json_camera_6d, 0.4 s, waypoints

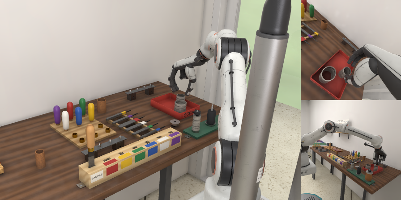R 147 -48 1655, -7 90 42, -77 -32 56, 47, tips 21 32 176, 34 100 178, 9 101 178, -14 60 83, -31 57 75. Base. Camera 1512, 4 -91 -40
{"arm": {"position": [0.147, -0.048, 1.655], "rotation": [-0.638, 0.287, -0.715, -0.767, -0.316, 0.559], "gripper": 0.047, "thumb": [0.021, 0.032, 0.176], "index": [0.034, 0.100, 0.178], "middle": [0.009, 0.101, 0.178], "ring": [-0.014, 0.060, 0.083], "little": [-0.031, 0.057, 0.075]}, "base": [0.000, 0.000, 0.000]}

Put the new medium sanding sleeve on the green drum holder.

{"arm": {"position": [0.097, -0.096, 1.622], "rotation": [-0.638, 0.284, -0.716, -0.767, -0.314, 0.560], "gripper": 0.048, "thumb": [0.021, 0.032, 0.176], "index": [0.034, 0.101, 0.178], "middle": [0.009, 0.101, 0.178], "ring": [-0.014, 0.057, 0.093], "little": [-0.031, 0.057, 0.081]}, "base": [0.000, 0.000, 0.000]}
